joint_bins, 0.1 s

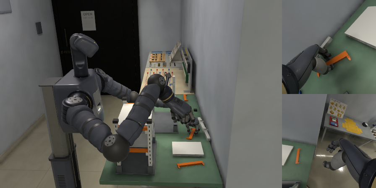R joints 80 52 -52 115 67 -98 77, 532 -210 386, 1 28 -96, 94 -32 -8, 40, tips 15 20 125, 24 74 125, 6 75 125, -10 40 67, -22 39 59. L joints 40 35 -36 59 56 -49 -14, 664 337 15, 0 0 -100, -95 30 0, 15, tips 15 -31 124, 24 -60 126, 6 -61 125, -10 -40 60, -21 -39 55. Torso joints 770. Base. Camera 429 -1212 903, -6 93 -36, 100 5 -4

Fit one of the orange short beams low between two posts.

128 128 128 128 128 128 128 104 128 128 128 128 128 128 128 128 128 128 128 128 128 128 128 128 128 128 128 128 128 128 0 128 128 128 128 128 128 128 128 128 128 127 127 128 128 128 128 128 128 128
